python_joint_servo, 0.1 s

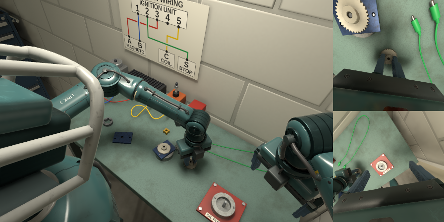R joints 151 67 -121 115 -69 101 -112, 372 -331 236, 16 -7 -98, -42 -91 0, 110. L joints 102 -4 -108 77 106 -75 136, 438 -93 22, 1 0 -100, 85 -52 1, 21. Torso joints 326. Base. Camera 56 -249 665, 58 42 -70, 61 -80 3
right.servo_j([2.638, 1.176, -2.118, 2.010, -1.210, 1.761, -1.949])
right.gripper.move(0.110)
left.servo_j([1.785, -0.071, -1.878, 1.345, 1.852, -1.310, 2.366])
left.gripper.move(0.021)
torso.move(0.326)
base.move(0.000, 0.000, 0.000)

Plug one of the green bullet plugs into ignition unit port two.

left.gripper.move(0.036)
